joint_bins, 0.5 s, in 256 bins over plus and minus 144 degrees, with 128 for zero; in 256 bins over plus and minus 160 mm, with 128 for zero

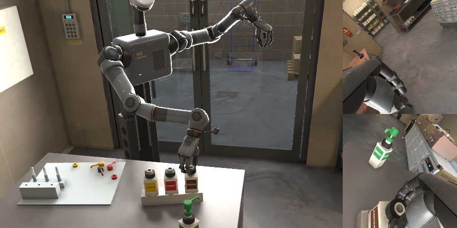R joints 48 11 -37 55 2 -98 104, 683 -182 1032, 0 0 -100, 32 -95 0, 36, tips 17 19 123, 26 73 125, 6 71 124, -14 43 56. L joints -25 81 54 118 74 -91 37, 427 538 1379, 0 0 -100, -90 -44 0, 5, tips 17 -36 124, 24 -57 125, 6 -57 125, -13 -40 67. Torso joints 855. Base. Camera 1709 -929 1906, -75 49 -43, 57 82 -7

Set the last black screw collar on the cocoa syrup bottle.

125 131 127 134 128 131 122 101 125 108 133 129 139 131 128 137 131 128 128 128 128 128 128 128 128 128 128 13 128 128 128 128 128 128 128 128 128 128 128 128 128 128 128 128
